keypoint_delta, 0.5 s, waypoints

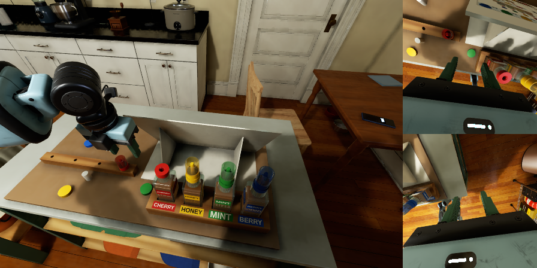R 438 252 202, 0 100 0, 99 0 -16, 49. L -205 358 292, 3 99 15, 99 0 -17, 54. Base. Head -1 45. Camera 573, 0 71 71, 100 0 0

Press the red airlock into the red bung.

R500500500 L422604552503496524503495525 B500500500
